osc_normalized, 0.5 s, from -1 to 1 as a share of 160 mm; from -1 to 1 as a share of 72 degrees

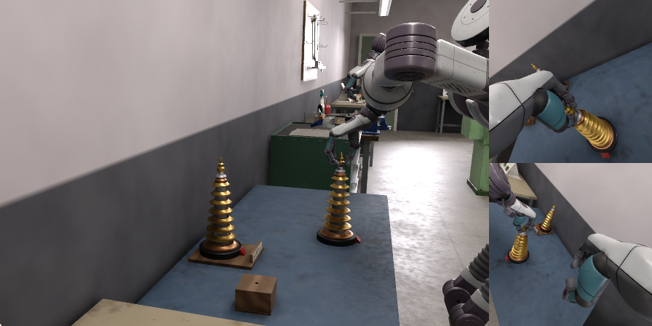R 507 -195 470, 2 2 -100, 83 55 3, 13, tips 24 35 133, 26 81 136, 9 54 93. L 543 144 283, 3 2 -100, -97 -26 -3, 14, tips 21 -40 153, 34 -74 156, 9 -75 154. Base. Camera 464 1706 603, 26 -94 -21, -96 -26 1

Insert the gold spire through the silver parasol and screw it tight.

[0.000, 0.000, 0.000, 0.000, 0.000, 0.000, 0.78, 0.000, 0.000, 0.000, 0.000, 0.000, 0.000, 0.000, 0.000, 0.000, -0.004, 0.011, -0.005, 0.001, 0.006, -0.533, 1.00, 0.003, -0.015, -0.006, 0.000, 0.006, -0.003, 0.000, 0.006, -0.003, 0.000, 0.000, 0.000]
